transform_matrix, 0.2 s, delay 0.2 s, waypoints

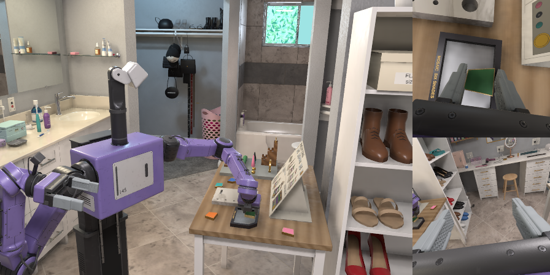R 350 -352 391, 82 55 -18, 55 -83 -2, 94. L 412 428 48, -22 55 -81, 93 37 0, 45. Base. Camera 1124 -834 809, -59 76 -28, 79 61 1
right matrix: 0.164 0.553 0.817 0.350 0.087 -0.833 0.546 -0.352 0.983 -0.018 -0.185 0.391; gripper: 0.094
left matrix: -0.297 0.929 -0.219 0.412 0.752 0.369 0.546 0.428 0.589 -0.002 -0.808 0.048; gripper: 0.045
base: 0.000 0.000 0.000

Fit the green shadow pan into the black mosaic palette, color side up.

right matrix: 0.165 0.553 0.817 0.351 0.087 -0.833 0.546 -0.351 0.983 -0.019 -0.185 0.391
left matrix: -0.291 0.933 -0.213 0.412 0.756 0.360 0.547 0.428 0.587 -0.002 -0.810 0.041; gripper: 0.037
base: 0.000 0.000 0.001
